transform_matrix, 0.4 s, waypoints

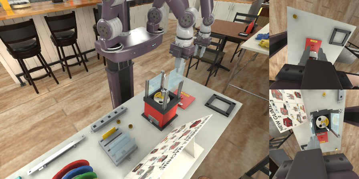R 431 -76 409, 0 0 -100, -100 1 0, 2. L 354 313 321, 0 0 -100, 100 5 0, 30. Base. Camera 721 -618 772, -57 51 -64, 68 73 -2
right matrix: -0.011 -1.000 -0.003 0.431 -1.000 0.011 0.001 -0.076 -0.001 0.003 -1.000 0.409; gripper: 0.002
left matrix: -0.045 0.999 0.002 0.354 0.999 0.045 0.001 0.313 0.001 0.003 -1.000 0.321; gripper: 0.030
base: 0.000 0.000 0.000

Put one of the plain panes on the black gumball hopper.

right matrix: -0.012 -1.000 -0.001 0.431 -1.000 0.012 0.002 -0.075 -0.002 0.001 -1.000 0.338; gripper: 0.000
left matrix: -0.045 0.999 0.003 0.354 0.999 0.045 0.002 0.313 0.002 0.003 -1.000 0.320
